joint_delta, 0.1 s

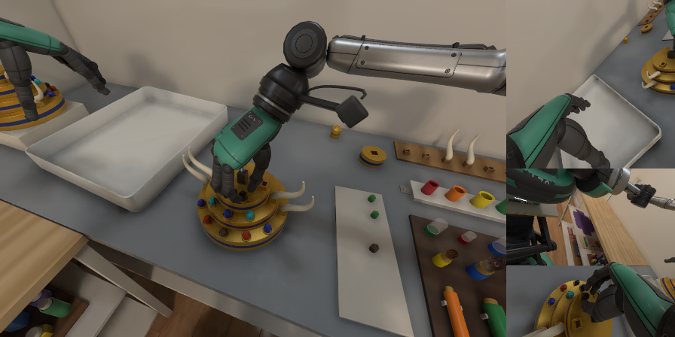R joints 118 38 -97 105 131 -67 -59, 423 -3 126, 0 0 -100, -47 88 0, 16, tips 15 32 125, 24 62 125, 7 63 125, -10 39 63, -21 39 57. L joints 124 71 -90 96 106 -72 -12, 563 303 223, 0 0 -100, -79 61 0, 96, tips 15 12 123, 21 -106 124, 4 -106 125, -13 -107 122, -28 -104 102. Torso joints 148. Base. Head -3 31. Camera 200 -5 406, 70 -4 -72, -5 -100 1

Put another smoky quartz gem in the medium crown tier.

R503501505499503494502492t500504500i500497500m500495500r500501503l500500502 L500500500499500500500500 B500500500
